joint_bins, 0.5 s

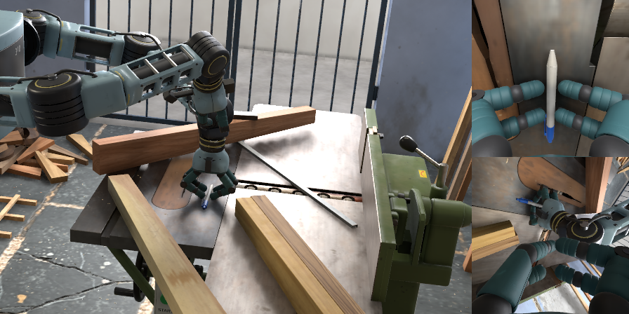R joints 98 23 -84 69 -62 75 114, 557 9 229, -1 57 -82, -38 76 53, 0, tips 1 1 132, 19 13 106, -19 13 106, -19 -13 106. L joints 81 22 -95 70 -95 80 48, 554 111 -9, 0 0 -100, 100 0 0, 13, tips 19 15 107, 19 -14 106, -19 -13 105, -19 13 106. Torso joints 625. Camera 744 -1552 818, -7 92 -39, 99 11 8

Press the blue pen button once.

128 128 128 128 128 128 128 0 128 128 128 128 128 128 128 128 128 128 128 128 153 135 141 141 142 157 132 100 128 137 132 128 119 132 128 119 132 128 137 132 128
